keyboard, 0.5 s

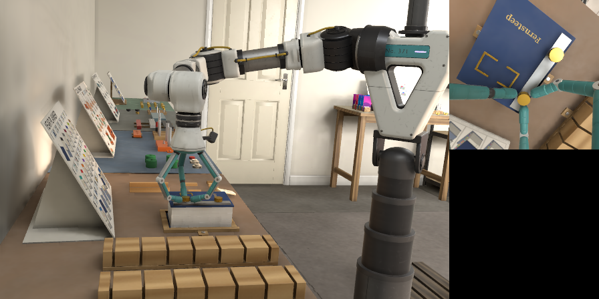R -74 371 1109, 1 100 -1, 26 -1 -97, 24, tips 0 -19 167, 16 9 167, -16 9 167. Base. Camera 1222, 1 19 98, 100 -6 0

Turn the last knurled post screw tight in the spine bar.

> d1 q56 z2 thumb 0 0 1 index 1 1 0 middle -1 1 1
